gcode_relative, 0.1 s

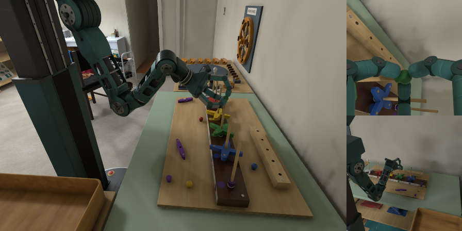R 597 -99 195, 90 -29 -33, -5 -82 58, 14, tips 0 -15 136, 13 8 136, -14 8 136. Base. Camera 476 -694 476, -10 85 -51, 99 11 -1

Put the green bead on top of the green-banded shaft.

G91 G1 X0.0 Y-0.1 Z-1.8 A0.0 B0.0 C0.0 S0.1
M100 (index) 0.2 1.1 0.7
